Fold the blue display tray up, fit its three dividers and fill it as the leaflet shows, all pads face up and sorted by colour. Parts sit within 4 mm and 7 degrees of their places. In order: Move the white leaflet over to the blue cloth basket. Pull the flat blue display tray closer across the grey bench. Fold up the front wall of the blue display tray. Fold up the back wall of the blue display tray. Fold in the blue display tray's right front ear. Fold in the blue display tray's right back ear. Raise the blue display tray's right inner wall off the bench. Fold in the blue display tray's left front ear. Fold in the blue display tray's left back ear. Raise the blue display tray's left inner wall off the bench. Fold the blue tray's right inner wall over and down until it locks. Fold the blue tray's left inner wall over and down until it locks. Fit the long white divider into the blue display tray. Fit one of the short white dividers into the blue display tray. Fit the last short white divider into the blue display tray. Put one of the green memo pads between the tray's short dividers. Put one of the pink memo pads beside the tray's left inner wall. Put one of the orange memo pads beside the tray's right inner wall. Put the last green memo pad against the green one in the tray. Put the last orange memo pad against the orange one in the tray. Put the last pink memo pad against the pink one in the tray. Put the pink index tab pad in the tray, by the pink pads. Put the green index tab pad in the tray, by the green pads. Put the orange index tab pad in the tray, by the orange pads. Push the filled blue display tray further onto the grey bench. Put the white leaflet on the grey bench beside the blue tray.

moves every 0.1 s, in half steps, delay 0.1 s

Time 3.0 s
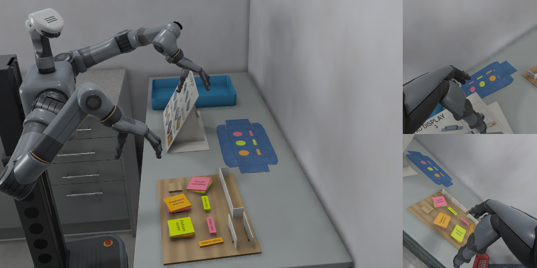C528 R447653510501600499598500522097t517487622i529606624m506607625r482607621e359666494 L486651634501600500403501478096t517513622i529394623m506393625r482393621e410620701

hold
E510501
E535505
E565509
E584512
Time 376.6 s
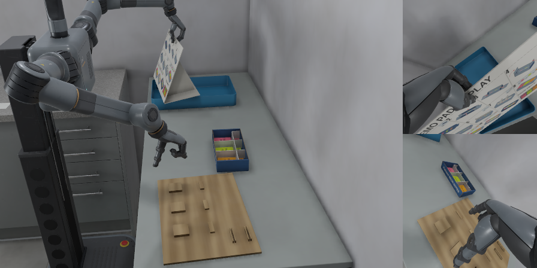C528 R468682546493600494585509551071t517487622i529605624m506543575r487540567e384590494 L455640781471595495406470483000t517459623i524444623m506446625r487445620e366585742

L496452490503500482500
L527456475500500490500
L545460453500502496500
L536474427
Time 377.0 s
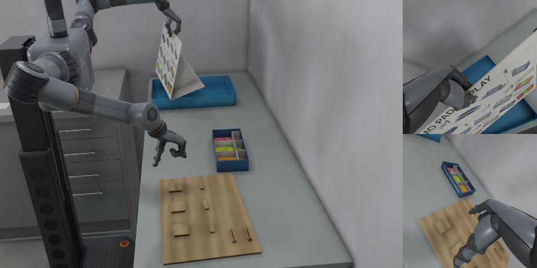C528 R469682547493600494585509551071t517487622i529605624m506543575r487540567e384590494 L459630776480598497404480483000t517459623i524444623m506446625r487446620e362585742

L517490409
L505496402
L505496402498502500500
L509498402
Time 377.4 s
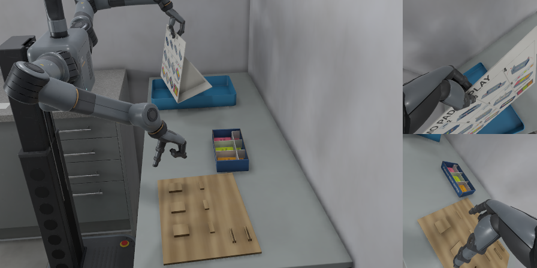C528 R468682546493600494585509551071t517487622i529605624m506543575r487540567e384590494 L461629755480598497403480484000t517459623i524444623m506446625r487446620e359585742

L509500402500502500500
L509498404500502500500
L509496404498502500500
L507498402498502500500
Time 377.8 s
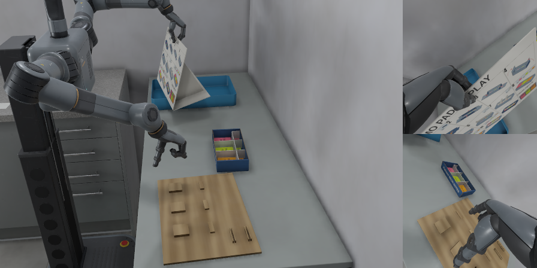C528 R469682546493600494585509551071t517487622i529605624m506543575r487540567e384590494 L464629734480598497403480485000t517459623i524444623m506446625r487446620e360584742

L507498402500502500500
L509498402500502500500
L509498402t503483493i499509497m500509495
L509498402498502500500
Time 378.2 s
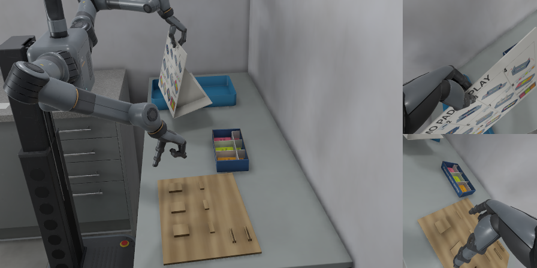C528 R469682546493600494585509551071t517487622i529605624m506543575r487540567e384590494 L466629712480598497403480486000t517459623i524444624m506446625r487446620e366583742

L509498404
L507500404500502500500e550484494
L505504408500504500500e552480490
L500520428
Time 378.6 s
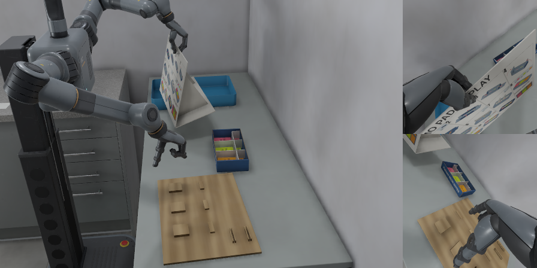C528 R469682546493600494585509551071t517487622i529605624m506543575r487540567e384590494 L467630691480598498403480488000t518459623i524444624m506446625r487446619e377580741

L493544452
L487558476
L486562492
L486562500
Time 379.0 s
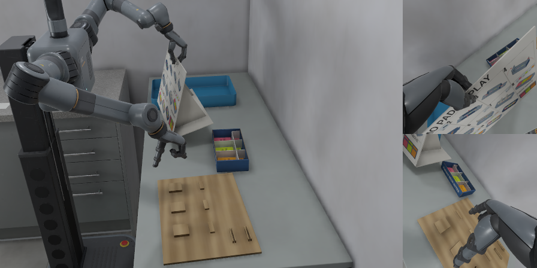C528 R469682546493600494585509551071t517487622i529605624m506543575r487540567e384589494 L466642684480598497403480489000t518459623i524444624m506446625r487446619e380581741

L486560500
L492550498500500502500
L502538498
L518528501498500506500
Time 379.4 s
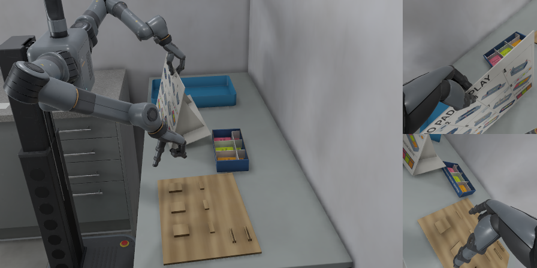C528 R469682546493600494585509551071t517487622i529605624m506543575r487540567e384589494 L464653684479598497403479489000t518459623i524444624m506446625r487447619e382583741

L530524503498500512500
L542520507499500518500t501483493e559492482
L550518506499500520500
L550514504499500520500
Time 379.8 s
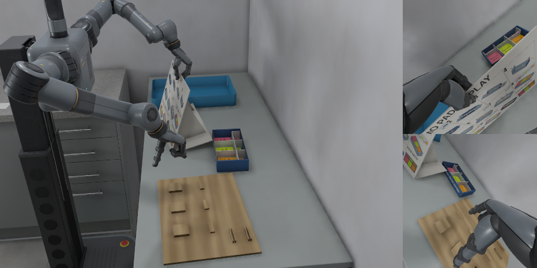C528 R469682546493600494585509551071t517487622i529605624m506543575r487540567e384590494 L472658685467594496406467489000t517459623i524444624m506446625r487446619e394583738

L544516505499500518500
L542516505498500516500
L538516505498500516500
L522510503
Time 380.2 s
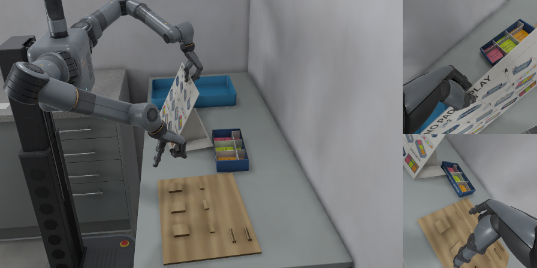C528 R469682546493600494585509551071t517487622i529605624m506543575r487540567e384590494 L481662686454589494412454490000t517459623i524444624m506446625r487446620e406584733

L508502500500500502500
hold
hold
hold
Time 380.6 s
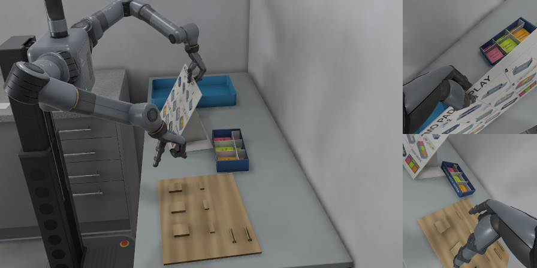C528 R469682546493600494585509551071t517487622i529605624m506543575r487540567e384590494 L482662686453588494412453490000t517459623i524444624m506446625r487446620e408585732

hold
L500500500t501492497i500505498m500505498
Lt501500500i500501500m500501500
Lt500501500i500499500m500499500r500499500
